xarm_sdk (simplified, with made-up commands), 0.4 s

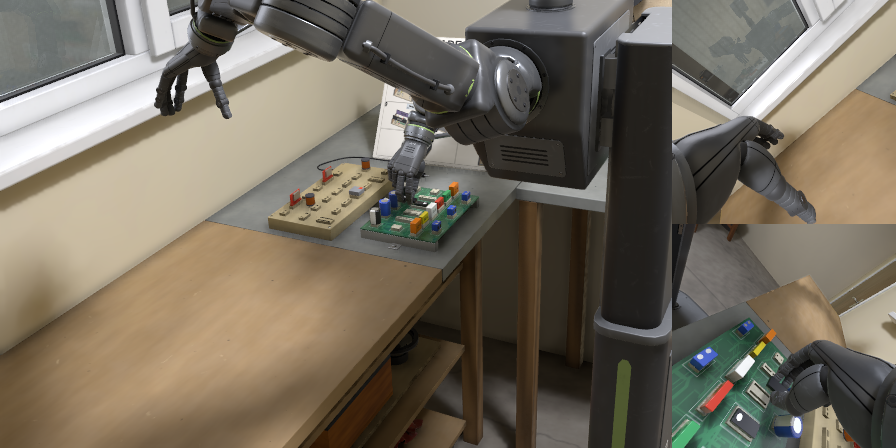R 414 -235 64, 12 1 -99, 1 100 1, 10, tips 13 28 104, 20 50 105, 5 51 105, -8 34 49, -18 34 45. L 502 266 416, 0 0 -100, -100 0 0, 81, tips 13 10 103, 18 -89 104, 3 -90 105, -11 -90 102, -24 -88 86. Base. Camera -308 1170 796, 49 -75 -44, -86 -51 -9
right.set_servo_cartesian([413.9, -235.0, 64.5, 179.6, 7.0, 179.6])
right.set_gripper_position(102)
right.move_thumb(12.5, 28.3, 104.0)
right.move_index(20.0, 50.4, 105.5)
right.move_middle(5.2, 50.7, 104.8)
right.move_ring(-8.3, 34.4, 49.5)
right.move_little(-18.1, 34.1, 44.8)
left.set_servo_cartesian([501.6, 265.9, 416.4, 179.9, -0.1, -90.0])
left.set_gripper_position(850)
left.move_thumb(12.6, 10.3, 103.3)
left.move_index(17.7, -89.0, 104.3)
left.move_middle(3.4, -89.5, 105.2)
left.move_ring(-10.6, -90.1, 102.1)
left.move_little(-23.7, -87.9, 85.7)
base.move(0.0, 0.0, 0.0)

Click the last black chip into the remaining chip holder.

right.set_servo_cartesian([408.2, -240.0, 45.8, 179.7, 6.7, 179.8])
right.set_gripper_position(0)
right.move_thumb(13.4, 34.4, 102.1)
right.move_index(19.5, 46.1, 104.0)
right.move_middle(5.1, 48.0, 103.8)
right.move_ring(-8.3, 35.1, 48.7)
right.move_little(-17.7, 34.1, 44.9)
left.set_servo_cartesian([502.5, 265.9, 416.1, 179.9, -0.1, -89.9])
base.move(0.0, 0.1, 0.0)
